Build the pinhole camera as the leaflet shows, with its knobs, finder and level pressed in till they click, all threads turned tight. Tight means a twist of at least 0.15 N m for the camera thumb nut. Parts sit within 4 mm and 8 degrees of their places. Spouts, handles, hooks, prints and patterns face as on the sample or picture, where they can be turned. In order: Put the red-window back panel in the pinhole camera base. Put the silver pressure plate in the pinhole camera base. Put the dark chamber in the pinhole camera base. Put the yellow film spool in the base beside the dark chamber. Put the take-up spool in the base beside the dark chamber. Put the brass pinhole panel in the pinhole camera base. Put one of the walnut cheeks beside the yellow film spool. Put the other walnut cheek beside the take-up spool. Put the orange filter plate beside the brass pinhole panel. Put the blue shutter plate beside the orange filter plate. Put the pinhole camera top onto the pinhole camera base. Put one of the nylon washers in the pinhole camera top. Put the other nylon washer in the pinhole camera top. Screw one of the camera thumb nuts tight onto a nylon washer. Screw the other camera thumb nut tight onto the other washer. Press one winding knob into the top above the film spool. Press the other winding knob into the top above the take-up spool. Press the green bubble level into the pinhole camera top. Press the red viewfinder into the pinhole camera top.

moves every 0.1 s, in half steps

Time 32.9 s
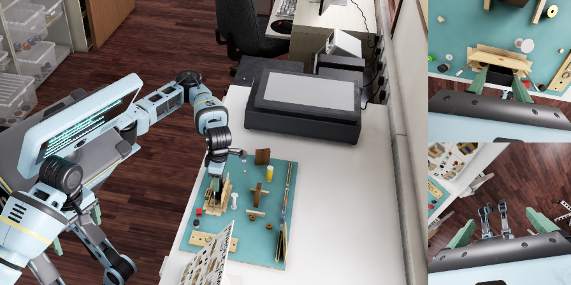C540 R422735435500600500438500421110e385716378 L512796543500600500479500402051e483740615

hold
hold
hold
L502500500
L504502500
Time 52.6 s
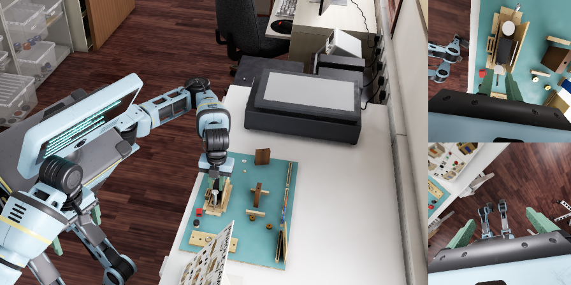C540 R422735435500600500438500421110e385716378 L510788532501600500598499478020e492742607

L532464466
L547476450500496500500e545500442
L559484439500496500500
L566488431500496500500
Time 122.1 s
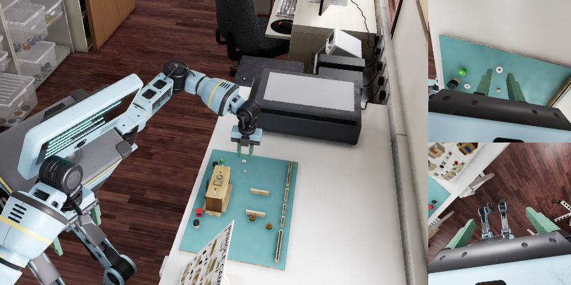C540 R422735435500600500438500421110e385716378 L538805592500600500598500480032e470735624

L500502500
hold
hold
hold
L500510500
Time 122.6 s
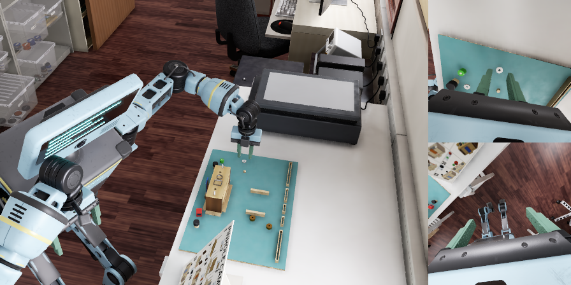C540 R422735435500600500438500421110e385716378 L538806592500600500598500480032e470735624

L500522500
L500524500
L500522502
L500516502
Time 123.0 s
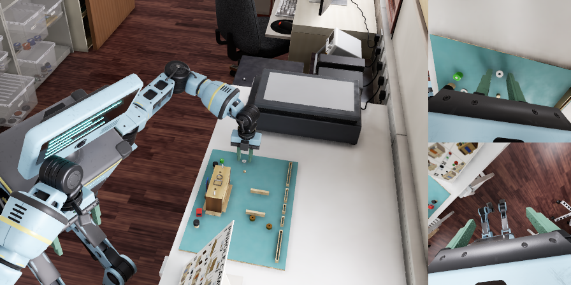C540 R422735435500600500438500421110e385716378 L538811592500600500598500480032e471735623

L500512500
hold
hold
L500500500500500500478
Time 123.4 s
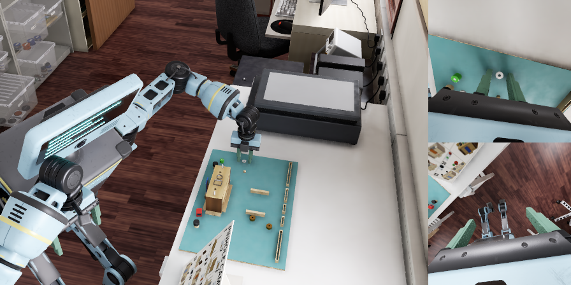C540 R422735435500600500438500421110e385716378 L538812592500600500598500480032e471735623

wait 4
L500500500500500500494
hold
hold
L498486498
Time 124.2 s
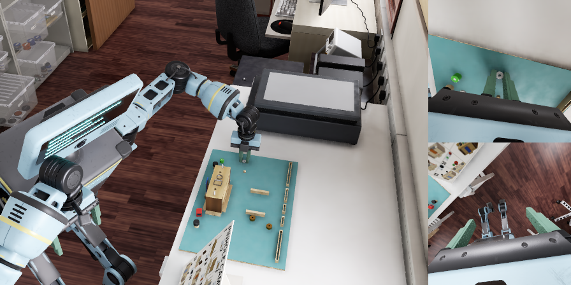C540 R422735435500600500438500421110e385716378 L538812592500600500598500480015e471735623

L496472494
L489460483
L480452469
L468446454e484500509
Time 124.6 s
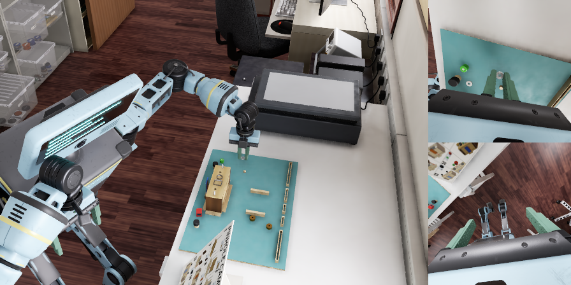C540 R422735435500600500438500421110e385716378 L536804588500600500598500480015e469734624

L461442444
L455442438498502500500
L453444435
L455450440
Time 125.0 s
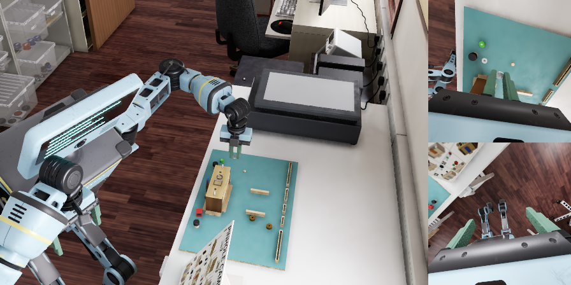C540 R422735435500600500438500421110e385716378 L527791575501600500598499479015e467734625

L459458444
L465468450
L470476456
L476488465
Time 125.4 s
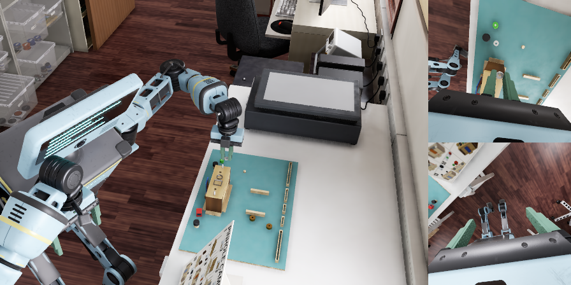C540 R422735435500600500438500421110e385716378 L519784564501600500598499479015e470734624

L481500473500502500500
L491508486e506510498
L498512496
hold
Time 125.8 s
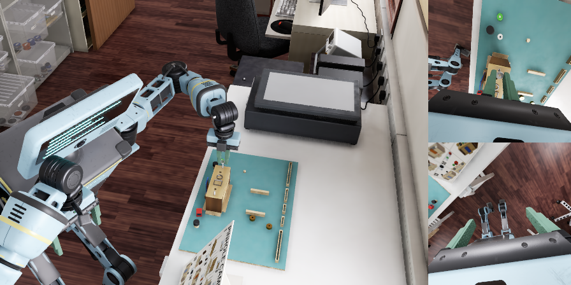C540 R422735435500600500438500421110e385716378 L516785560501600500598499479015e471735623

hold
hold
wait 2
L500502500
L498504500
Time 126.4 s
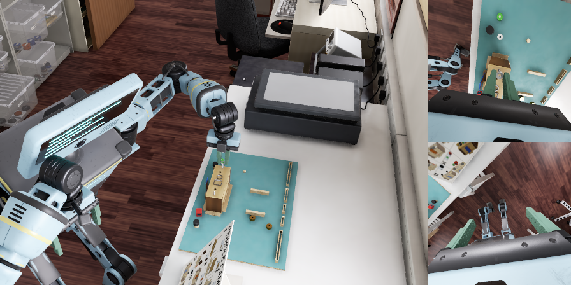C540 R422735435500600500438500421110e385716378 L516785560501600500598499478015e471735623

L498506500
L500508500
L500510500
L500510500
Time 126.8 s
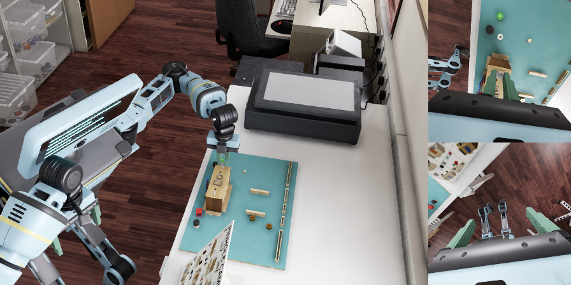C540 R422735435500600500438500421110e385716378 L516787560501600500598499478015e471735623

L500510500
L500510500
L500510500
L500510500
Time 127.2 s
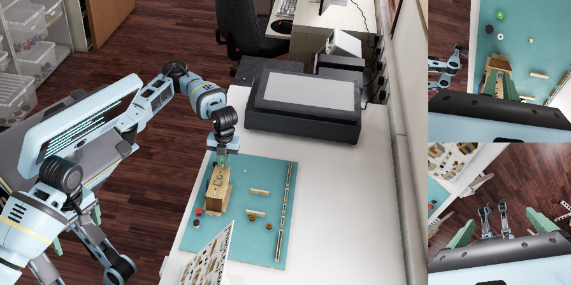C540 R422735435500600500438500421110e385716378 L516789560501600500598499478015e471735623

L500510500
L500510500
L500508500
hold
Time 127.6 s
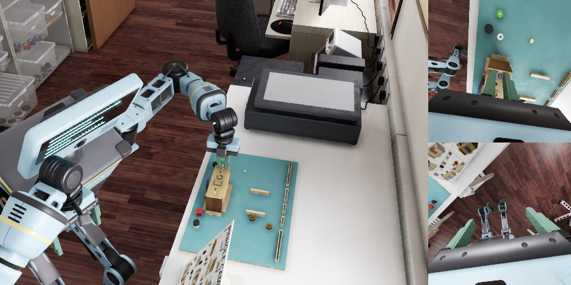C540 R422735435500600500438500421110e385716378 L516791560501600500598499478015e471735623

hold
L498502500500500502510
L498502500500500502507
L500502500500500500500
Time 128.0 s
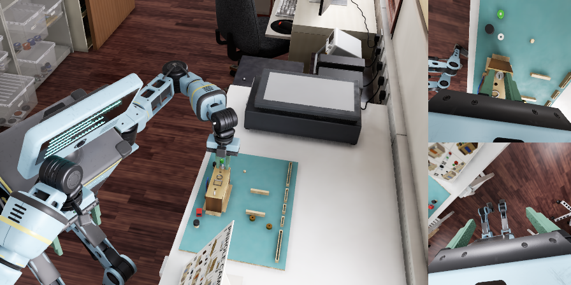C540 R422735435500600500438500421110e385716378 L516791560500600500598500479022e471735623

hold
L500494504500496500500
L501480510500490500500
L503476522500478500500
L502484536500462500500
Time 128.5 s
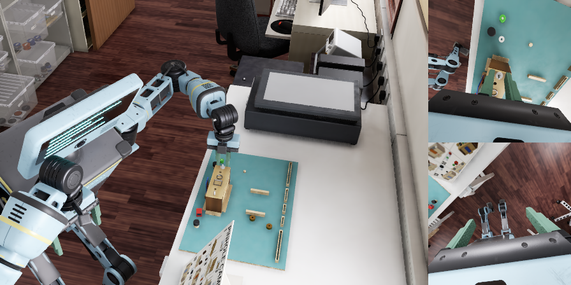C540 R422735435500600500438500421110e385716378 L516788563500600500599500487022e469734624

L502498548500448500510
L501514556500440500500e459494518
L501532554500444500500
L502546544500454500500
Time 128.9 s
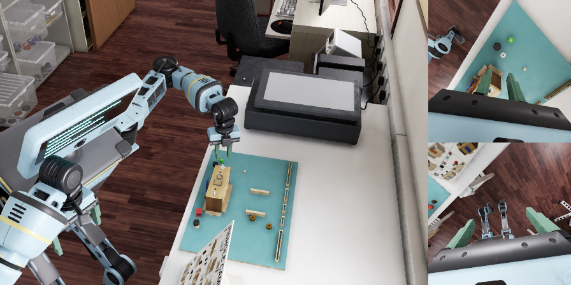C540 R422735435500600500438500421110e385716378 L516791574500600500596500528032e461732628

L500552530500466500500
L501550516500480500500
L500544508500492500500
L500536502
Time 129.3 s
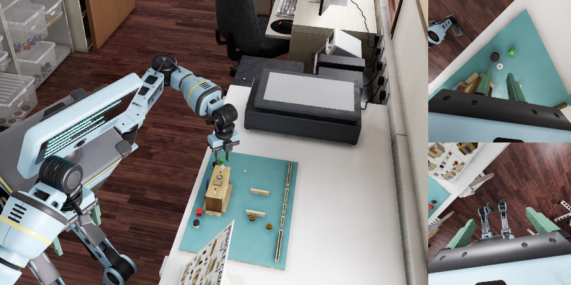C540 R422735435500600500438500421110e385716378 L517801578500600500590500544032e460731628

L500528500
L500518500
L500510500
hold
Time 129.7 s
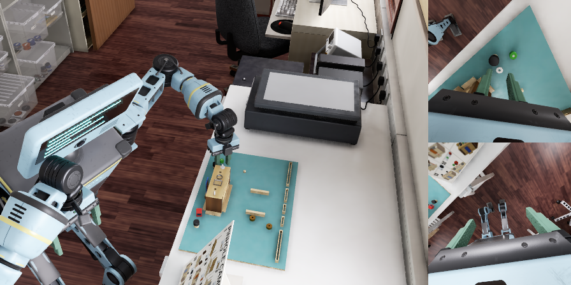C540 R422735435500600500438500421110e385716378 L517806579500600500590500544032e460731628

hold
hold
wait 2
L500510500
L500520500
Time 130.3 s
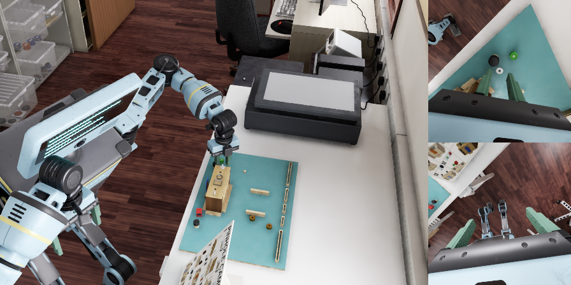C540 R422735435500600500438500421110e385716378 L517807578500600499590500544032e461731628

L500524500
L500522500e502508500
L500516500
L500510500
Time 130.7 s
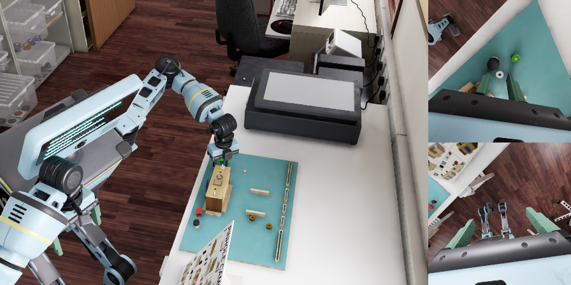C540 R422735435500600500438500421110e385717378 L517811578500600500590500544032e462732627

L500506500
hold
hold
L500500500500500500478
hold
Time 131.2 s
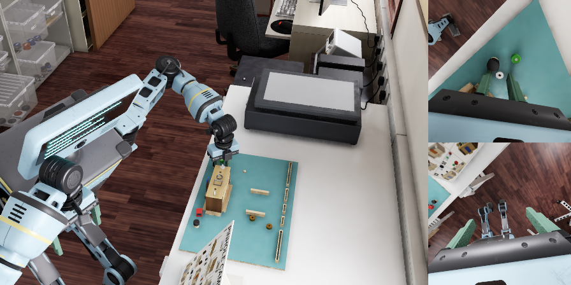C540 R422735435500600500438500421110e385716378 L517812578500600500590500544027e462732627

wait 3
L500500500500500500495
hold
hold
L500484500
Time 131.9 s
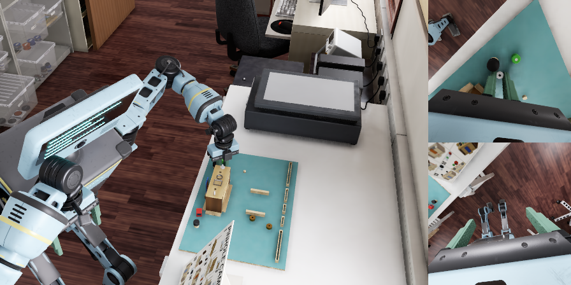C540 R422735435500600500438500421110e385716378 L517812578500600500590500544015e462732627

L502468500
L500450500
L500436498
L499422490500504500500e492502504
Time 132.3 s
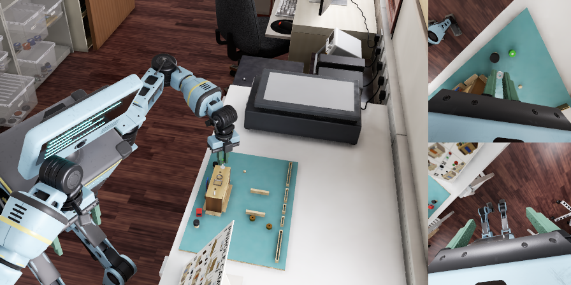C540 R422735435500600500438500421110e385716378 L517800578500600500590500544015e460731628

L497416476500510500500
L492420452502518500500
L490432429502526500500
L487448411500532500500
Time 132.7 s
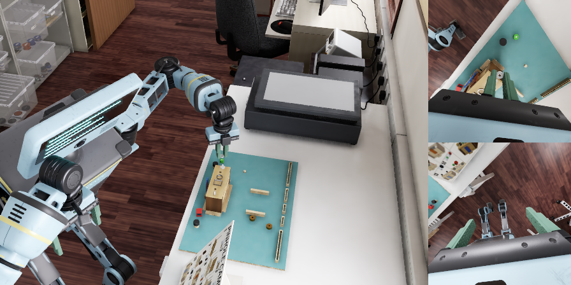C540 R422735435500600500438500421110e385716378 L515783566501600500596499529015e464732626

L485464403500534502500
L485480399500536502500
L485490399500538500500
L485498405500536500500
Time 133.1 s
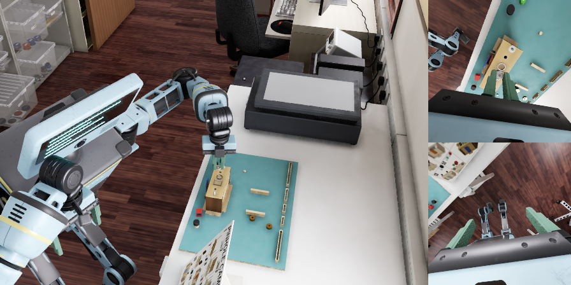C540 R422735435500600500438500421110e385716378 L511779544501600500600499502015e482737617

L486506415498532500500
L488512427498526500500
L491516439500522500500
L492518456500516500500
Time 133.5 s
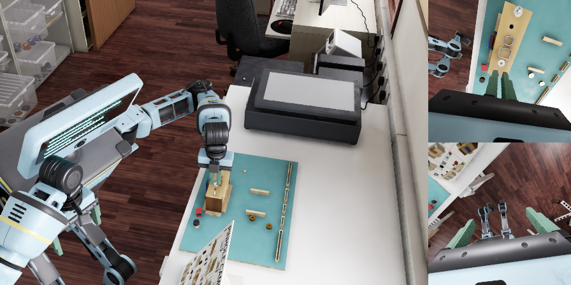C540 R422735435500600500438500421110e385716378 L509782529500600500598500483009e494742604

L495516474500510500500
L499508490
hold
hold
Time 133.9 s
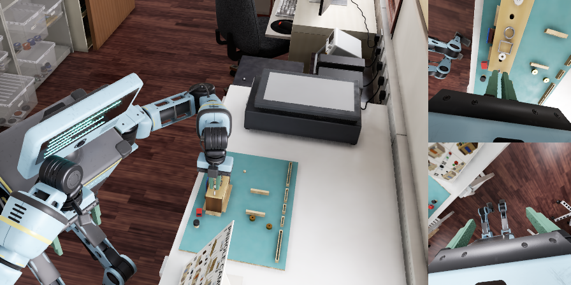C540 R422735435500600500438500421110e385716378 L509783527500600500598500480009e497744601

L501502514500500500521
L505504526
L504506532500502500500
L505506528
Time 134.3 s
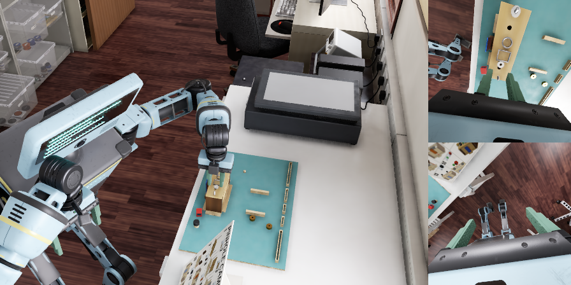C540 R422735435500600500438500421110e385716378 L509784532501600500598500479030e493742606

L503508518
L501508510
L502506504498500500500
hold
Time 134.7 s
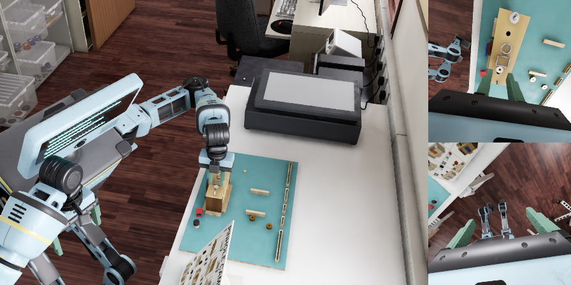C540 R422735435500600500438500421110e385716378 L510786534501600499598499479030e491741608

L500500500
hold
hold
L500514500
L500526500
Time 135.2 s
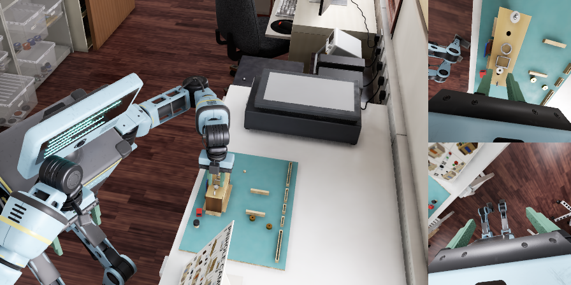C540 R422735435500600500438500421110e385716378 L510788534501600499598499479030e491741609

L500526500
L500520500
hold
L500502500
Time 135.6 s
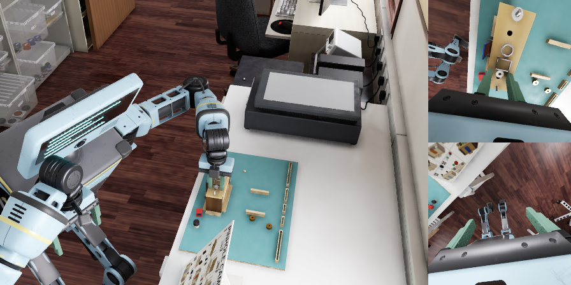C540 R422735435500600500438500421110e385716378 L510791534501600499598499479030e490742609

L500500500500500500480
hold
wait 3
L500500500500500500494
L500500500500500500504
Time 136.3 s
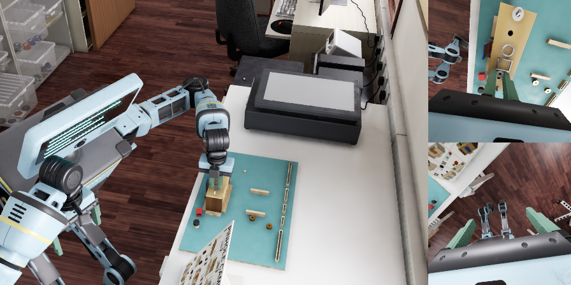C540 R422735435500600500438500421110e385716378 L510791534501600499598499479015e490742609

hold
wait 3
L500486498
L500472494
L497468478
